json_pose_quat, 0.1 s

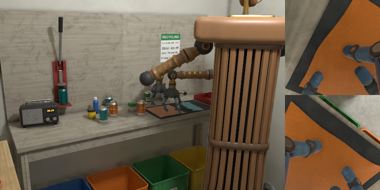R 320 459 42, 1 -1 -100, -52 86 -1, 60, tips 0 -40 179, 146 0 157, 0 40 179, -146 0 158. L 461 580 42, 1 -1 -100, 44 -90 1, 59, tips 0 40 179, 146 0 157, 0 -39 179, -146 0 158. Base. Camera -1852 337 739, 95 16 -26, 17 -99 1
{"right": {"position": [0.320, 0.459, 0.042], "rotation": [0.001, -0.268, 0.964, -0.006], "gripper": 0.060, "thumb": [0.000, -0.040, 0.179], "index": [0.146, 0.000, 0.157], "middle": [0.000, 0.040, 0.179], "ring": [-0.146, 0.000, 0.158]}, "left": {"position": [0.461, 0.580, 0.042], "rotation": [0.007, 0.975, 0.224, 0.002], "gripper": 0.059, "thumb": [0.000, 0.040, 0.179], "index": [0.146, 0.000, 0.157], "middle": [0.000, -0.039, 0.179], "ring": [-0.146, 0.000, 0.158]}, "base": [0.000, 0.000, 0.000]}

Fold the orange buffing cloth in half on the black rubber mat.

{"right": {"position": [0.321, 0.457, 0.024], "rotation": [0.003, -0.267, 0.964, -0.004]}, "left": {"position": [0.461, 0.580, 0.024], "rotation": [0.005, 0.975, 0.224, 0.004], "index": [0.146, 0.000, 0.158], "middle": [0.000, -0.040, 0.179], "ring": [-0.146, 0.000, 0.157]}, "base": [0.000, 0.000, -0.001]}
